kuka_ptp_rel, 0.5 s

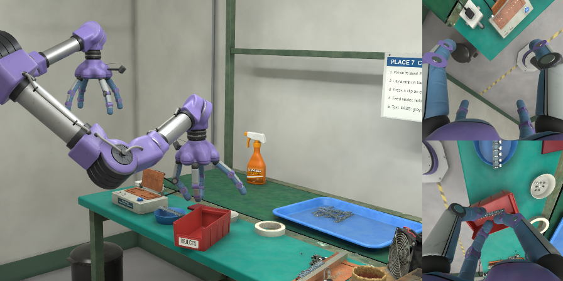R joints 18 41 88 88 -133 117, 554 -543 133, 3 -2 -100, 34 -94 3, 153, tips 0 -32 179, 11 5 178, 0 140 161, -12 0 179. L joints 73 -22 39 54 -149 147, 737 -9 358, 0 0 -100, -39 -92 0, 195, tips 0 110 179, 110 0 179, 0 -110 179, -110 0 179. Camera -902 -1278 616, 89 42 -19, 43 -90 1

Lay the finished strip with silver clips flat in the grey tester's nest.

R: PTP_REL {A1 2.83, A2 -8.38, A3 1.93, A4 -4.82, A5 -5.75, A6 -14.46}
R: GRIP(152.9)
